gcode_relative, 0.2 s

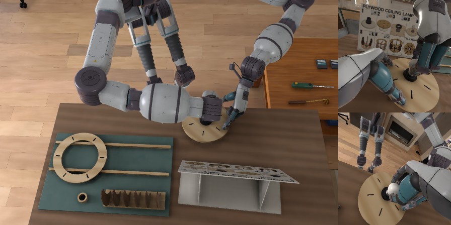R 641 -43 128, 0 -1 -100, -79 61 -1, 34, tips 20 32 153, 34 87 154, 9 87 154. L 653 30 71, -13 -63 -77, -98 22 -1, 80, tips 22 13 152, 22 -121 155, 8 -54 93. Base. Camera 1276 -448 1394, -48 17 -86, 40 91 -4

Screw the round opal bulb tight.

T1 G91 G1 X-0.8 Y-0.1 Z-0.5 A0.0 B-0.2 C-20.6 S19.6
T1 M100 (thumb) 0.5 -3.1 1.4
T1 M100 (index) -0.3 1.0 0.7
T1 M100 (middle) 0.0 1.7 0.9
T2 G91 G1 X0.0 Y0.0 Z0.0 A0.0 B0.0 C0.0 S78.7
T2 M100 (index) -0.1 -1.6 -0.6
